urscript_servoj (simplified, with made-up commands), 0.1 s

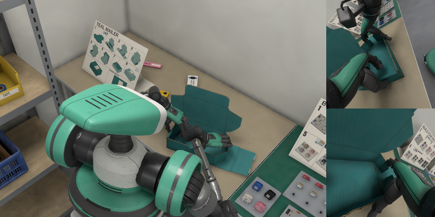R joints 23 27 -35 122 -8 -105 71, 464 -179 55, 8 -3 -100, 79 -61 8, 96, tips 15 -35 108, 21 128 109, 4 129 109, -12 129 106, -30 123 86. L joints 54 29 -53 95 75 -73 -35, 474 4 70, 0 0 -100, -10 99 0, 41, tips 15 -19 124, 23 -75 125, 6 -76 125, -10 -40 66, -21 -39 59. Torso joints 253. Base. Camera -517 -415 1269, 64 31 -70, 44 -90 0
right: servoj([0.3985, 0.4737, -0.6111, 2.1239, -0.1409, -1.8371, 1.2371])
right: rq_move(0)
right: set_thumb([0.015, -0.035, 0.108])
right: set_index([0.021, 0.128, 0.109])
right: set_middle([0.004, 0.129, 0.109])
right: set_ring([-0.012, 0.129, 0.106])
right: set_little([-0.030, 0.123, 0.086])
left: servoj([0.9444, 0.5000, -0.9250, 1.6605, 1.3008, -1.2739, -0.6091])
left: rq_move(145)
left: set_thumb([0.015, -0.019, 0.124])
left: set_index([0.023, -0.075, 0.125])
left: set_middle([0.006, -0.076, 0.125])
left: set_ring([-0.010, -0.040, 0.066])
left: set_little([-0.021, -0.039, 0.059])
set_torso([0.253])
set_base([0.000, 0.000, 0.0000])

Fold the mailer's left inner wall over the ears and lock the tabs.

right: servoj([0.3980, 0.4707, -0.6017, 2.1117, -0.1154, -1.8289, 1.2266])
right: set_thumb([0.015, -0.034, 0.108])
right: set_middle([0.007, 0.124, 0.112])
left: servoj([0.9608, 0.5132, -0.9073, 1.6750, 1.3211, -1.3000, -0.6023])
left: rq_move(162)
left: set_thumb([0.015, -0.020, 0.124])
left: set_index([0.023, -0.074, 0.125])
left: set_middle([0.006, -0.075, 0.125])
left: set_ring([-0.010, -0.041, 0.066])
left: set_little([-0.021, -0.039, 0.060])
set_base([0.000, 0.000, 0.0001])
